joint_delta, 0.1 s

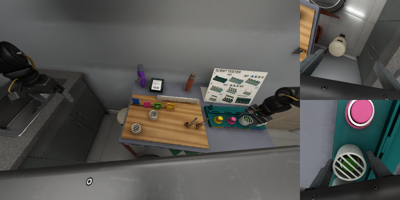R joints 61 79 -91 71 -60 4 157, 356 -692 59, 0 0 -100, 96 29 0, 71. L joints 136 56 -130 125 -76 19 150, 414 394 338, 0 0 -100, 4 100 0, 110. Torso joints 885. Base. Camera 122 -6 710, 57 -4 -82, -8 -100 0

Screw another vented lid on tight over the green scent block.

R515500484500501504219500 L499499500500501500501500 B500500500
